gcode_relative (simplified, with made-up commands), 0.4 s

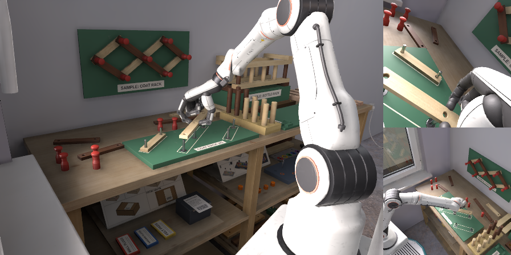R 630 -279 67, 2 0 -100, 93 37 2, 12, tips 24 43 154, 26 89 156, 9 64 89, -14 61 79, -31 59 72. Base. Camera -38 579 444, 59 -74 -34, -77 -63 3

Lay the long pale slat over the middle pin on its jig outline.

G91 G1 X0.0 Y-0.4 Z-13.2 A0.0 B0.0 C-1.3 S0.0
